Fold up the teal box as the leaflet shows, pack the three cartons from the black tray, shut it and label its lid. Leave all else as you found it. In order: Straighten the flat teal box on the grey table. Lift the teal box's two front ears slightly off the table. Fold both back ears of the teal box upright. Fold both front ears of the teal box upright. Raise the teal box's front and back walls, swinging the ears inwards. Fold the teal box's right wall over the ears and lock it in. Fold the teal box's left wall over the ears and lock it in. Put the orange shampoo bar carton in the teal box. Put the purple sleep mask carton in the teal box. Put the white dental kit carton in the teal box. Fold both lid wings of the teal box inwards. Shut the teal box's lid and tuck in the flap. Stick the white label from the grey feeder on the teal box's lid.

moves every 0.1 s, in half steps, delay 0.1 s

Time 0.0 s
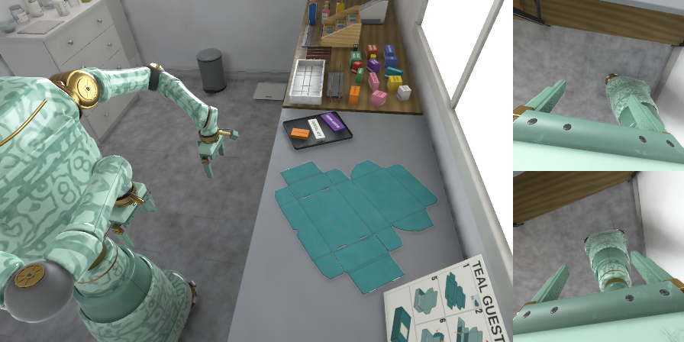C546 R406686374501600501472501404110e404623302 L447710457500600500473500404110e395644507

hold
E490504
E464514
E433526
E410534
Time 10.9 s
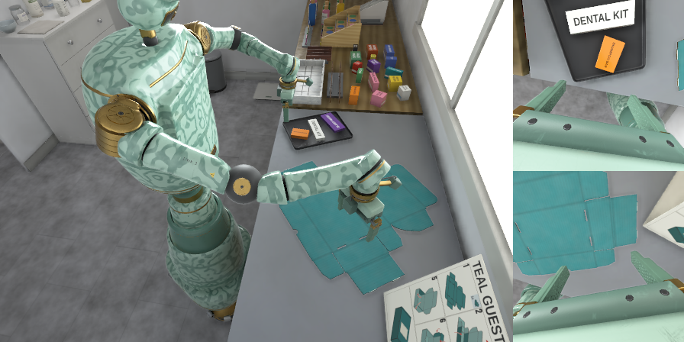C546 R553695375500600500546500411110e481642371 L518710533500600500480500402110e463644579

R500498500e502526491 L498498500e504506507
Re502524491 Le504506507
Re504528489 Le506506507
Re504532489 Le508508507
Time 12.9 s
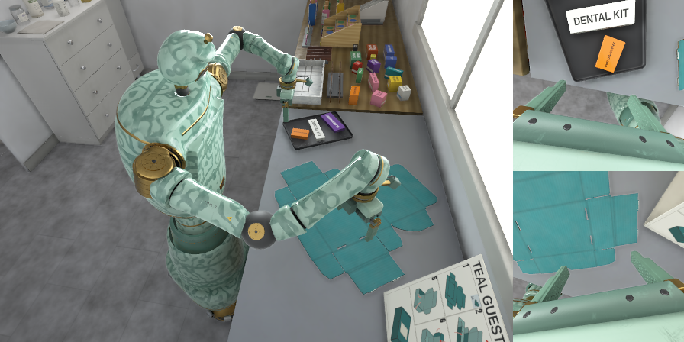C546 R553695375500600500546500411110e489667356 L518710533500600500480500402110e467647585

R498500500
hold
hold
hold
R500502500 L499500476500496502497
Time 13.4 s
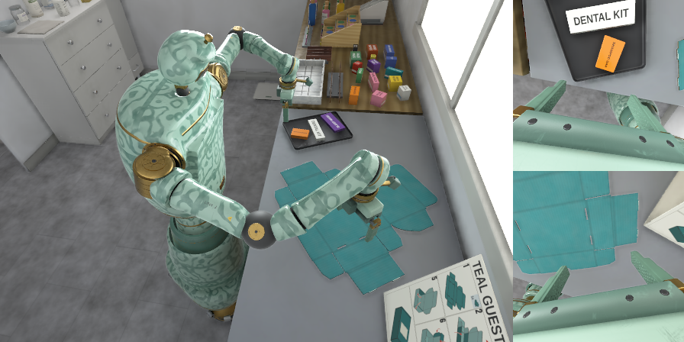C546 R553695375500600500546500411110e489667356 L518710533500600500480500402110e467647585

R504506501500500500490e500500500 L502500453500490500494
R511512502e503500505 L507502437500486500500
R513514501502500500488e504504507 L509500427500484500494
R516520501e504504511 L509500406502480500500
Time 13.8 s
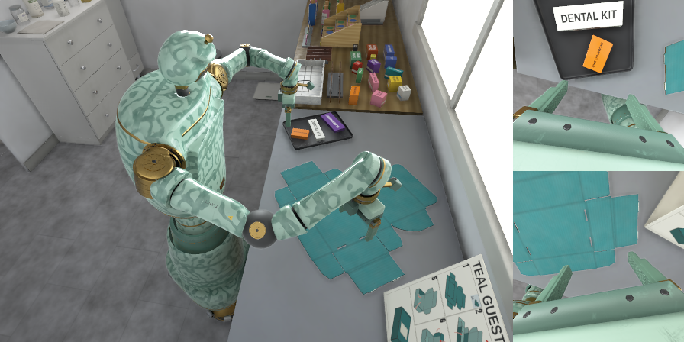C546 R555697376499600500546500411088e490667357 L519710523499600500488500401098e474665581

R521528502500500498489e506504517 L511500389502476500494
R523534503 L514498381500474498500
R521540502500500498495 L511498379498472498495
R515542501 L509500378498472500500e591490407
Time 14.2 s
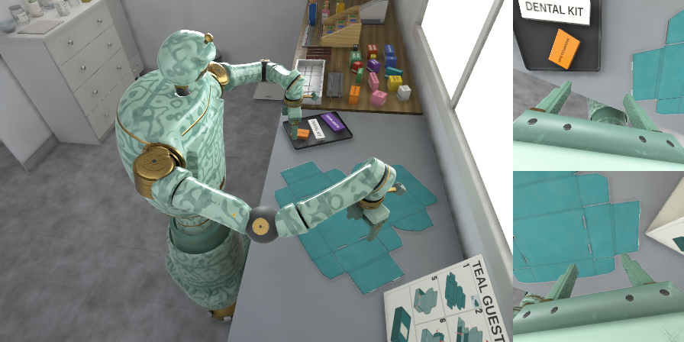C546 R559703376500600500546500411072e491668360 L521710499500600501505501400087e494676566

R512542499 L511500377498472500494e582482405
R506542501 L513498379498472500500e573474399
R502540502 L511498379498474500494e560480395
R500540500 L511498379498472498500e549482392
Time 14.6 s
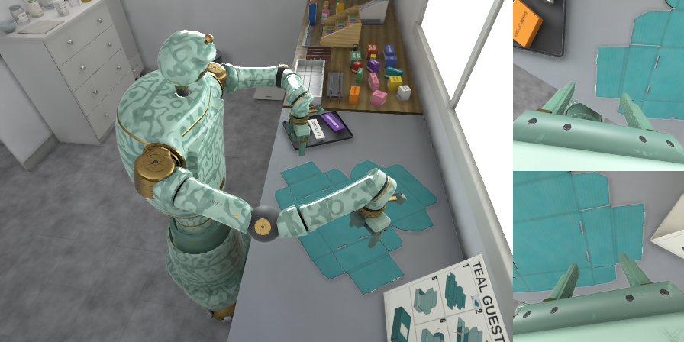C546 R561712376500600500546500411072e492672364 L524710473500600501524501403075e513672545

R500540500500500500497 L511502379496472499496e539478394
R500538500 L511512387496474501500e526492400
R500536502 L510528400496478501500e512514410
R500528500 L505552436498486498500e496540444
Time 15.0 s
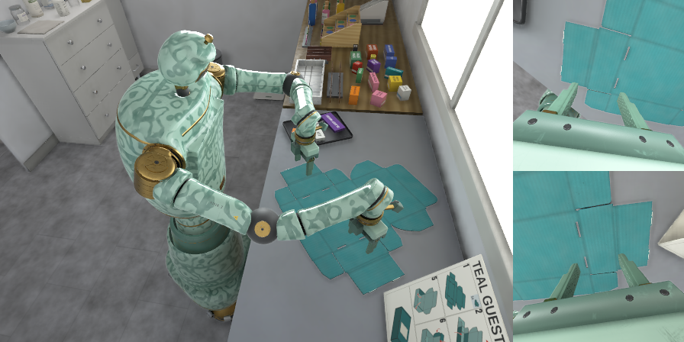C546 R561721376500600500546500411069e491676365 L526712448500600501542501409071e522668521

R498520500 L502570471e485558477
R498514502 L500564492496496501500
R500508500 L500542500
R500504500 L498520502
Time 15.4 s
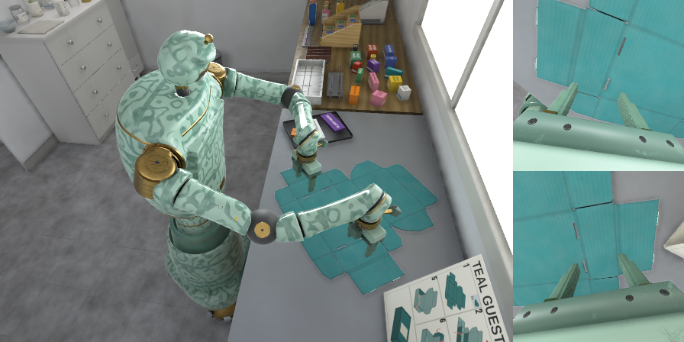C546 R561726376500600500546500411069e490678366 L527724441500600501547501412071e520677513

hold
L500500500
hold
hold
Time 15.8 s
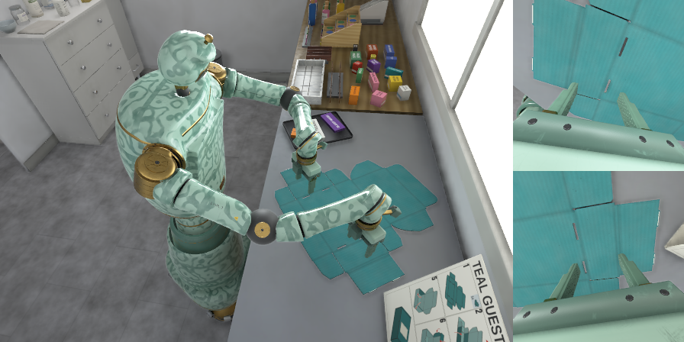C546 R561726376500600500546500411069e490678366 L527726442500600500547500412071e519679514

hold
R498498500
R498496500
hold
R498498498
hold
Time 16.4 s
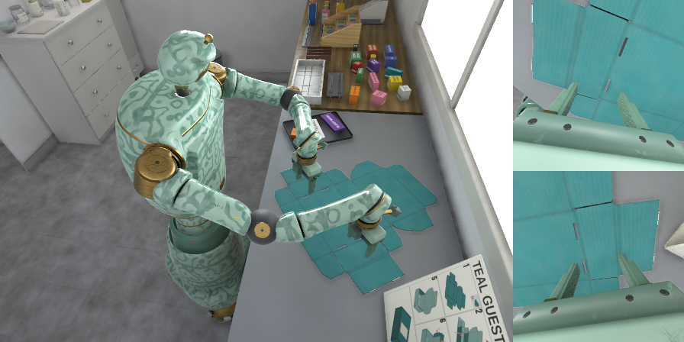C546 R561726376500600500546500411069e490678366 L527726442500600500547500412071e519679514

hold
R494510493 L499514494
R491524486 L499528488
R491538488 L500540490
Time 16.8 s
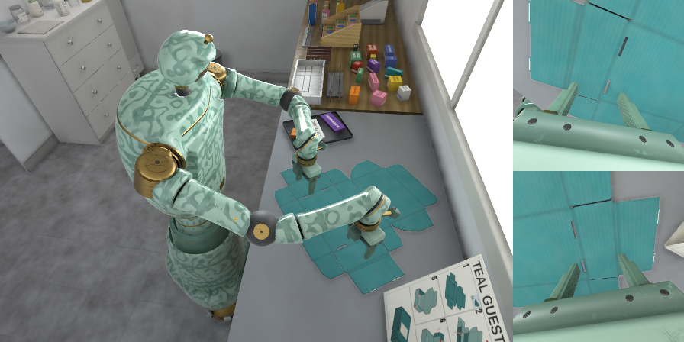C546 R561728375500600500546500411069e490679365 L527728441499600500547500412071e519680513

R494544493 L499544494
R497536496500498498500 L498536498
R496524501 L498524502
R487512507500502500500 L489512508500502500500
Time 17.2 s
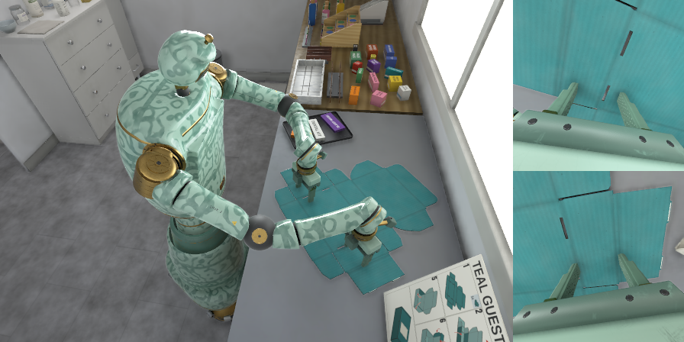C546 R560736373500600500547500412069e488683365 L527737440500600500547500412071e517685511

R477504515 L481504518e494512518
R465500520500504500500 L473504528500504500500
R456498522500508500500 L470504533500508500500
R444498524500512502500 L471504539500512502500
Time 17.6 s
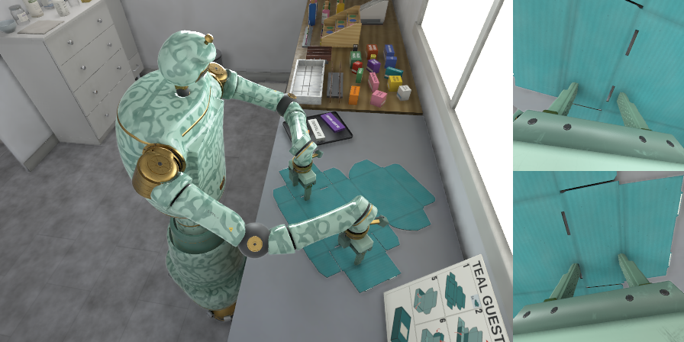C546 R554737377501600500544500410069e484687362 L523737444500600500544499410071e516687515

R438498525500516502500 L474504542500516502500
R431500523500522502500 L482504543500522500500
R425500522500526502500 L491504543500528500500
R421500521500532502500 L503504542500532502500
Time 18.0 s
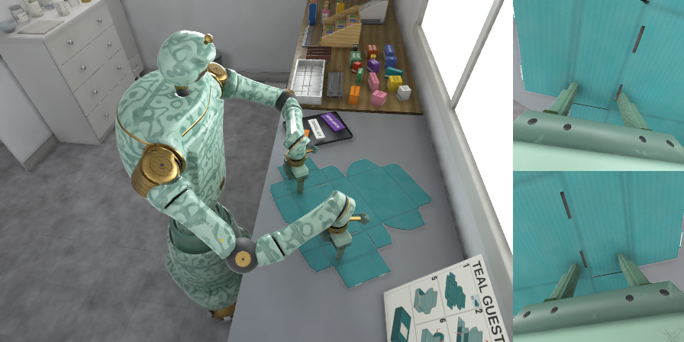C546 R541737381501600500532499405069e476693354 L519737452500600500532500405071e514687523

R420500519501536504500 L513504540500536502500
R420500519503540504500 L524504534500540500500
R423500520503542504500 L531504528500542500500
R429500523501542504500e470500474 L537504521500542500500e490512510
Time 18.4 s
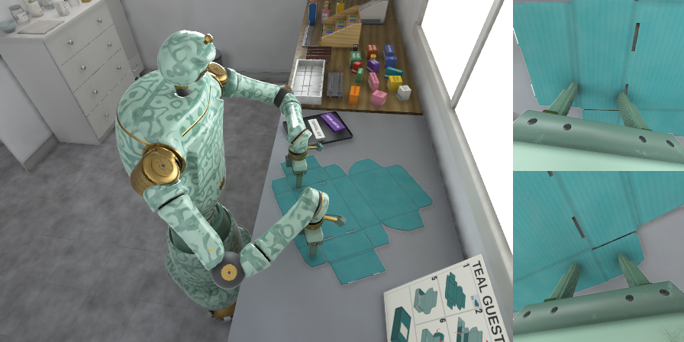C546 R524737386501600500505500400069e467695345 L523737459500600500505500400071e512688531

R437500523501540504500 L540504514500540500500
R447502521500536502500 L539504508500536498500
R461500516500528502500 L533504503500528498500
R477500509500516502500 L520504500500516500500
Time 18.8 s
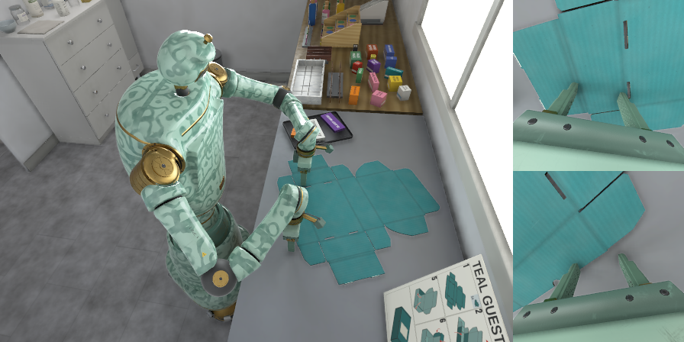C546 R511737390501600500477500403069e462694340 L530737462500600500477500403071e511689532

L508504500500506500500
hold
hold
hold
hold
